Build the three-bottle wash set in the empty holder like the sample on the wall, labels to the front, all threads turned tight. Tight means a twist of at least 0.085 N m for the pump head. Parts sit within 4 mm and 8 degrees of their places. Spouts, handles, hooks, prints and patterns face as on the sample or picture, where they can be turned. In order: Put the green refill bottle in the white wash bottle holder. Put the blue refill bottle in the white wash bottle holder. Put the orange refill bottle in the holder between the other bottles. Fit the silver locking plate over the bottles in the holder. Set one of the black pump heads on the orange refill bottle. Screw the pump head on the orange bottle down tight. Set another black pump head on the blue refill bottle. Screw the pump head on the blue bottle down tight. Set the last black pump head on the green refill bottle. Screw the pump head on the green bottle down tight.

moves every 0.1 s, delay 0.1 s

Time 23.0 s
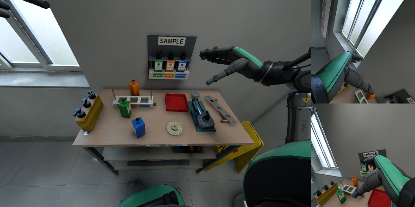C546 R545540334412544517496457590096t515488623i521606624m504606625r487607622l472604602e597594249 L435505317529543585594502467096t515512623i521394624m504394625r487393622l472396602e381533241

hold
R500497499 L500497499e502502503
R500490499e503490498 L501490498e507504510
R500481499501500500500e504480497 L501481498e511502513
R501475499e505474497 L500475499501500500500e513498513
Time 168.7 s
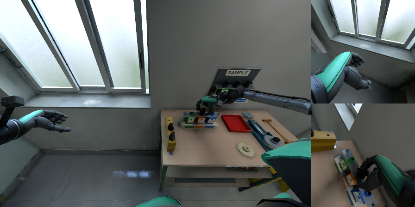C541 R576615367500600501443499582040t515520624i524575625m506575625r490540566l479539559e620540274 L408588316542582538567500425064t515493624i521414625m504414626r488413621l472411609e375539199

Rm500501500
Rt500501500i500498500m500498500l500499500
Rt500507500i500494499m500495500
Rt500509500i500494499
Rt500503500i500495500m500496500r500500501
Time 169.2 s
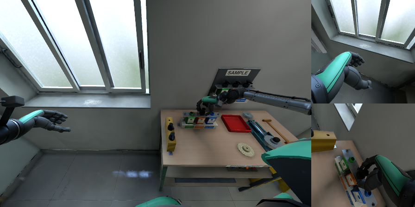C541 R576616367500600501443499582032t515524624i524571625m506571625r490540566l478539560e620540274 L408588316542582538567500425064t515493624i521414625m504414626r488413621l472411609e375539199

Rt500502500i500496500m500495500
Rt500497500i500496500
Rt500504500i499500500m500499500
Rt501513497i499497499m500497498r500500497l501501498
Rt502521494i499494498m500494497
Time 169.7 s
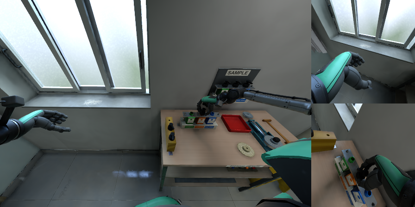C541 R576615367500600501443499582027t515524624i524567625m506567625r490540566l478539560e620540274 L408588316542582538567500425064t515493624i521414625m504414626r488413621l472411609e375539199

Rt502520494i499491497m500491496r500500497l501501497
Ri499489497m499489496r500500497
Rr500500497l500500498
Ri499490498r500500497l500500498
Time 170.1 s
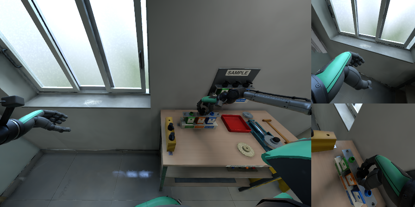C541 R576616367500600501443499582024t515528624i524567625m506567625r490540563l479540557e620540274 L408588316542582538567500425064t515493624i521414625m504414626r488413621l472411609e375539200

Rm500491497r500500497l500500498
hold
R500500500500498500500t501519494r500501497l500501498
R500500500499486500500
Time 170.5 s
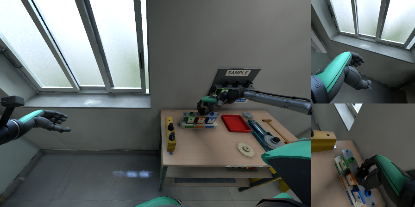C541 R576615367500600501443499582024t515528624i524566625m506567625r490540559l479540554e620540274 L408588316542582538567500425064t515493624i521414625m504414626r488413621l472411609e375539200

R500500500499472500500
R500499500500466500500r500501499l500501498
R500497501501476500500
R500496500501492500500
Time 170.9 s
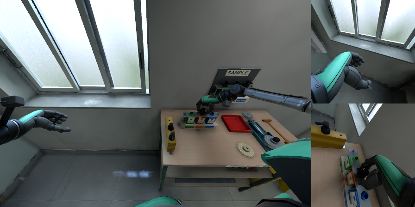C541 R576615367500600501420500560023t514528624i524566625m506567625r490541557l478541552e618542278 L408588316542582538567500425064t515493624i521414625m504414626r488413621l472411609e375539200

R500496500500512500500t503519494r499501499
R500498499500528500500
R500499499500532500500
R499499499500521501500
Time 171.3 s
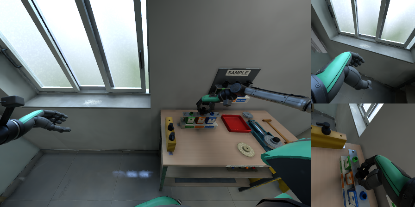C541 R576614367500600501427500569023t515528624i524566625m506567625r490542556l478542551e619541276 L408588316542582538567500425064t515493624i521414625m504414626r488413621l472411609e375539199

hold
hold
hold
R500501500
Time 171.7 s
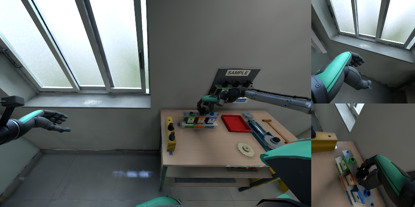C541 R576614367500600501441499581023t515528624i524566625m506567625r490542556l478542551e620540274 L408588316542582538567500425064t515493624i521414625m504414626r488413621l472411609e375539199

R500502500
R500503500
R500504500
R500504500
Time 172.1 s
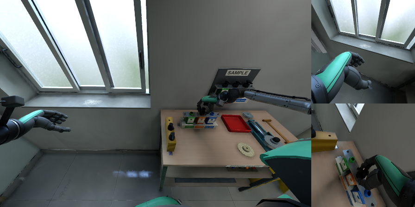C541 R576615367500600501441499581023t515528624i524566625m506567625r490542556l478542551e620540274 L408588316542582538567500425064t515493624i521414625m504414626r488413621l472411609e375539200

R500503500
hold
R500503500500502499500
R500503500500513499500
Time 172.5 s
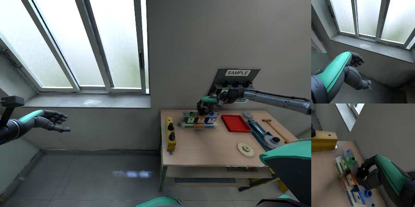C541 R576616367500600501441499581023t515528624i524566625m506567625r490542556l478542551e620540274 L408588316542582538567500425064t515493624i521414625m504414626r488413621l472411609e375539200

R501503499499526500500
R501504499499532500500
R500504499499535500500
R500504499499539500500
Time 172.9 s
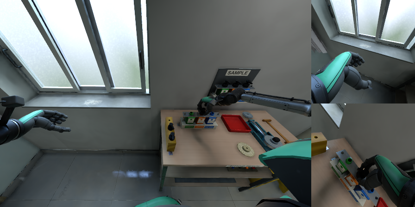C541 R576616367500600501468499595023t515528624i524566625m506567625r490542556l478542551e621539273 L408588316542582538567500425064t515493624i521414625m504414626r488413621l472411609e375539200

R500503500500540500500
R501503500501528499500
hold
hold
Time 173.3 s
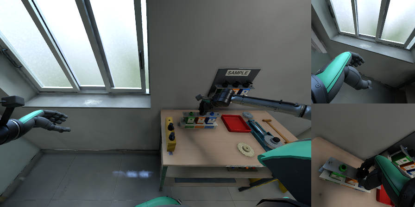C541 R576616367500600501517499599023t515528624i524566625m506567625r490542556l478542551e620541276 L408588316542582538567500425064t515493624i521414625m504414626r488413621l472411609e375539200

R501503500499501500500i498490497r500501499
hold
Rt502515496i498492498m500493498r500501500
Rt501506499i500497499m500497499r500500501
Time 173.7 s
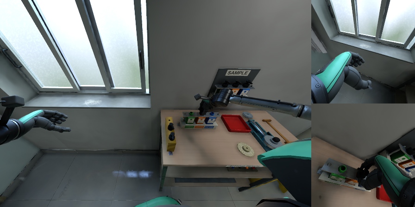C541 R576616367500600501519499598023t515528624i524566625m506567625r490543556l478542551e619541276 L408588316542582538567500425064t515493624i521414625m504414626r488413621l472411609e375539200

Rt500499500i500501500m500501500r500499500
Ri500501500
Rt500499500i500502500m500502500
Rt500498500i500503500m500502500
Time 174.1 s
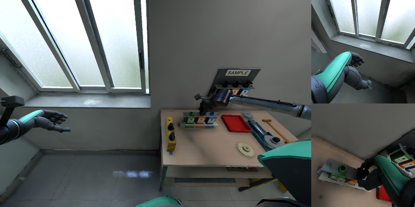C541 R576616367500600501519499598027t515526624i524568625m506568625r490542556l478542551e619541276 L408588316542582538567500425064t515493624i521414625m504414626r488413621l472411609e375539200

Rt500495500i500506500m500505500r500500501l500500501
Rt500488500i500511500m500510500r500498503l500499504
Rt500487500i500512500m500512500r500499506l500499503
Ri500508500r500499504l501498505
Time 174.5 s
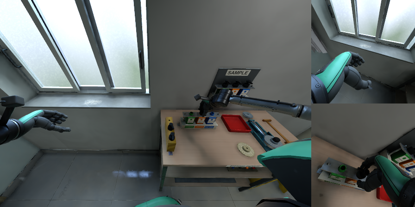C541 R576617367500600501519499598043t515518624i524577625m506576625r490541558l478541553e619541276 L408588316542582538567500425064t515493624i521414625m504414626r488413621l472411609e375539199

Rr500500503l500500503
R500499500r500500502l500500503
Rr500500502l500500502
Rr500500502
R500499500r500500502
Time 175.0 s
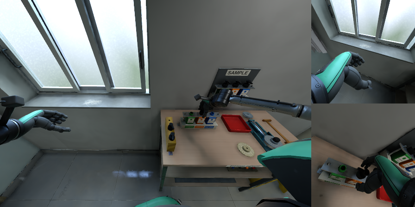C541 R576617367500600501519499598056t514511624i524582625m506582625r490540563l478540558e619541276 L408588316542582538567500425064t515493624i521414625m504414626r488413621l472411609e375539199

R500497500503500499500r500500502l501500501
R500493500506500499500r500500502
R500489500510500498500
R500486501513500497500l500499501
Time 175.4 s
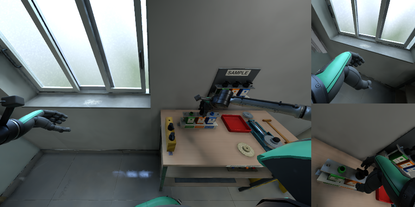C541 R576615367501600506519493598056t514511624i524582625m506582625r490540566l479540559e620541275 L408588316542582538567500425064t515493624i521414625m504414626r488413621l472411609e375539199

R500484501515500497500
R500484501514500497500
R495488503511501498500
R490492506507502499500
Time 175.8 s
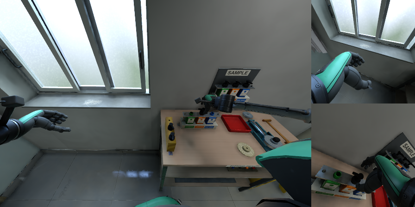C541 R576608368506596526519473594056t514511624i524582625m506582625r490540566l478539560e621539271 L408588316542582538567500425064t515493624i521414625m504414626r488413621l472411609e375539200

R487496512503502500500
R489499517501503500500
R495501520500504500500
R502500521500504500500
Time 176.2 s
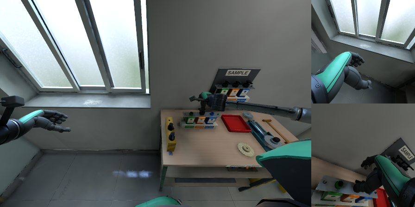C541 R571607374507595530523469592057t514511624i524582625m506582625r490540566l478539560e619542276 L408588316542582538567500426064t515493624i521414625m504414626r488413621l472411609e375539200

R510499519500504499500
R516500515500504500500t501501501
R520500508501503500500t501502501
R522500501501503500500
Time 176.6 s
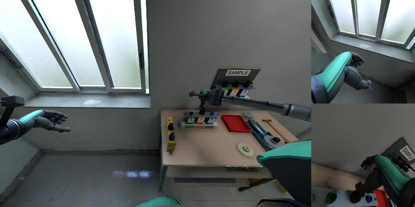C541 R576607381509595529528469591057t515510624i524582625m506582625r490540566l478539560e617544280 L408588316542582538567500425064t515493624i521414625m504414626r488413621l472411609e375539199

R521500493500504500500t500502500
R518500487500504500500
R512501482500504500500t499501500
R506501479500503500500
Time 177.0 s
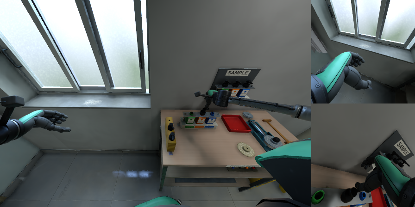C541 R584607378511595530533469589054t516513625i524582625m506582625r490540566l478539560e619542276 L408588316542582538567500425064t515493624i521414625m504414626r488413621l472411609e375539199

R499500479500503500500t499499500
R492500480500504500500
R484501486499504500500t499498500
R480501492499504499500
